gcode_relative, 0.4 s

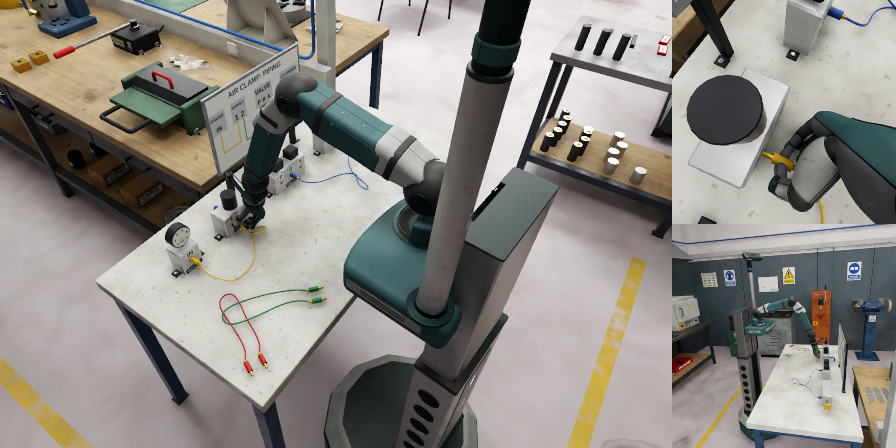R 626 89 38, 30 61 -74, -2 -77 -64, 2, tips 17 33 107, 19 55 108, 7 45 63. Base. Camera -240 661 1105, 44 -53 -72, -77 -64 0

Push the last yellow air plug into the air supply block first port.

G91 G1 X3.4 Y2.5 Z1.5 A0.1 B0.5 C0.0 S0.0
M100 (thumb) -1.5 -11.0 6.9
M100 (index) -1.8 8.7 8.9
M100 (middle) 0.0 1.0 -1.1
